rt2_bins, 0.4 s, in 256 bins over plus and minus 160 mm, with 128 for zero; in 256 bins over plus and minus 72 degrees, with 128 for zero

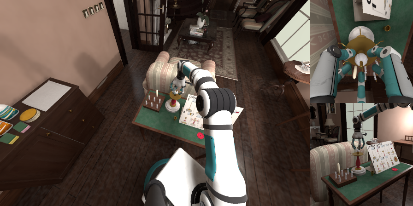R 551 502 1023, 0 0 -100, -84 55 0, 54, tips 0 -35 147, 33 -11 147, 21 28 146, -20 28 147, -33 -11 146. Base. Camera -5 239 1705, 40 38 -83, 69 -73 0

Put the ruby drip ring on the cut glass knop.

0 110 93 151 128 128 135 126 128 120 128 135 126 128 132 134 128 124 133 128 121 126 128 128 128 128
